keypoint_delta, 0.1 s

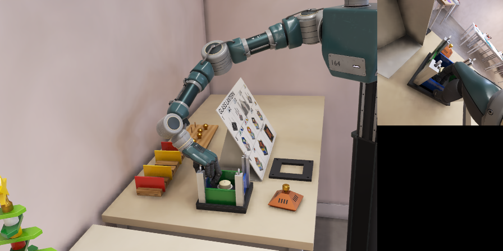R 7 650 1164, 2 100 -1, 95 -3 -31, 20, tips 15 29 125, 23 64 126, 6 64 126, -10 41 63, -22 40 57. Base. Camera 714, -3 36 93, 100 9 0

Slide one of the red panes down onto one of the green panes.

R500500500504500499496500501t500500500i500500500m500500500r500500503l500500502 B500500500
